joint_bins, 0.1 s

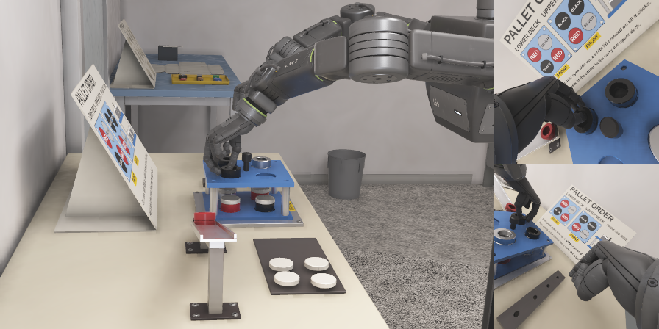R joints 113 71 -123 120 61 -31 51, 521 -225 151, 16 24 -96, 93 29 22, 0, tips 17 37 67, 15 40 104, 5 37 62, -8 34 55, -19 33 51. L joints 99 18 -112 90 59 -63 85, 594 20 101, 0 0 -100, -100 0 0, 8, tips 12 -27 104, 20 -47 106, 5 -48 105, -8 -36 47, -18 -35 43. Torso joints 723. Camera 706 1355 476, -12 -96 -26, -99 11 3

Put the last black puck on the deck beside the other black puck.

128 128 128 128 128 128 128 0 128 128 128 128 128 128 128 128 128 128 128 128 128 128 128 128 128 128 127 128 128 128 66 128 129 128 128 127 128 128 128 128 128 129 130 128 128 129 128
